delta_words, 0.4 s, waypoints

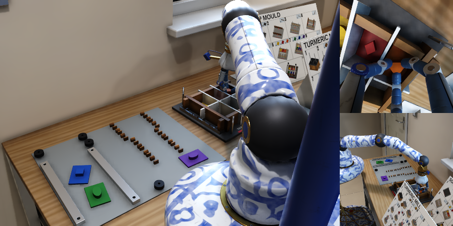R 219 606 1111, -2 100 -1, 77 2 64, 19, tips 0 -17 146, 16 9 146, -15 9 146. Base. Camera 662, 0 54 84, 100 -1 0

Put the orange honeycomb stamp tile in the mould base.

R down 1 open 2t500499500i501500500m499500500
